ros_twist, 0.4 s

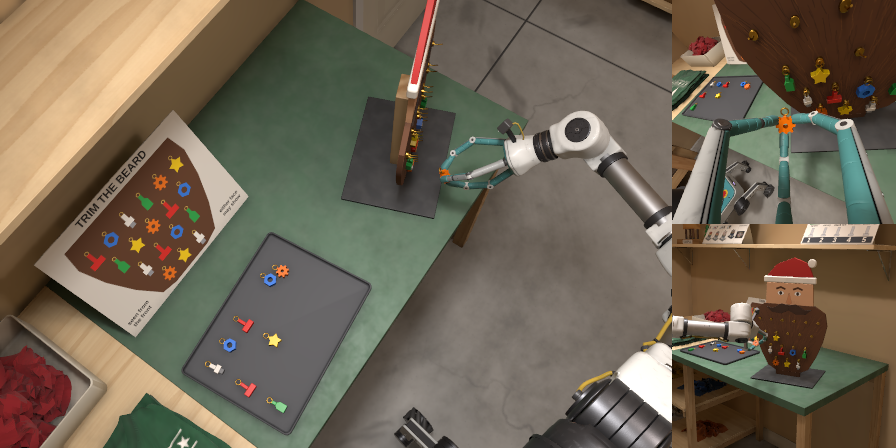R 527 -465 177, 54 61 -59, 19 -76 -62, 20, tips 0 -15 199, 16 9 199, -14 8 199. Base. Camera 195 87 1415, 31 -23 -93, -66 -75 -3

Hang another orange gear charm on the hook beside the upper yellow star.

twist: {linear: {x: 0.157, y: -0.126, z: 0.040}, angular: {x: -0.12, y: -0.59, z: -0.21}}
gripper: {position: 0.006}
thumb: {thumb_x: 0.000, thumb_y: 0.000, thumb_z: 0.000}
index: {index_x: 0.000, index_y: 0.000, index_z: 0.000}
middle: {middle_x: 0.000, middle_y: 0.000, middle_z: 0.000}
cmd_vel: {linear: {x: 0.000, y: 0.000}, angular: {z: 0.000}}
